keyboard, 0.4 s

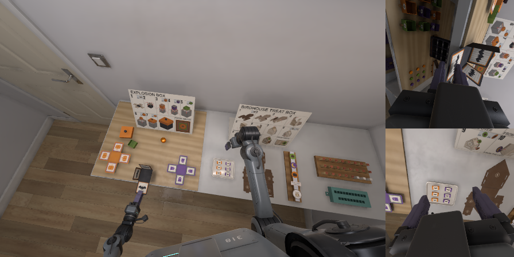R 247 788 198, 0 100 0, 98 0 20, 94. L -332 975 -67, 12 50 86, 7 -86 50, 22. Base. Camera 989, 0 93 36, 100 0 0

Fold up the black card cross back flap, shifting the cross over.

L> f1 s2 x22
